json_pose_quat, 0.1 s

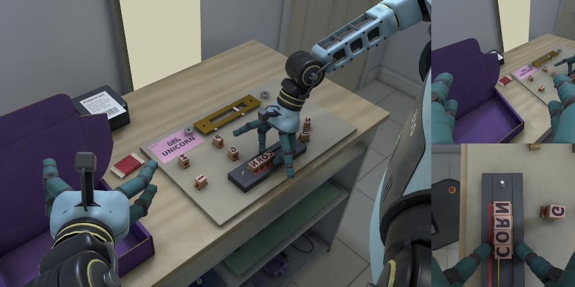R 362 -239 56, 17 38 -91, 92 -39 1, 112, tips 19 -89 118, 19 89 118, -19 23 131, -19 -23 131. L 466 165 319, 54 -77 -34, -83 -54 -12, 112, tips 19 66 131, 19 -66 131, -19 -66 131, -19 66 131. Base. Camera 172 415 720, 32 -65 -68, -89 -45 1
{"right": {"position": [0.362, -0.239, 0.056], "rotation": [0.114, -0.814, -0.540, -0.180], "gripper": 0.112, "thumb": [0.019, -0.089, 0.118], "index": [0.019, 0.089, 0.118], "middle": [-0.019, 0.023, 0.131], "ring": [-0.019, -0.023, 0.131]}, "left": {"position": [0.466, 0.165, 0.319], "rotation": [0.230, 0.701, -0.423, 0.526], "gripper": 0.112, "thumb": [0.019, 0.066, 0.131], "index": [0.019, -0.066, 0.131], "middle": [-0.019, -0.066, 0.131], "ring": [-0.019, 0.066, 0.131]}, "base": [0.000, 0.000, 0.000]}

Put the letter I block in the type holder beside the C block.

{"right": {"position": [0.361, -0.239, 0.061], "thumb": [0.019, -0.088, 0.118], "index": [0.019, 0.088, 0.118]}}
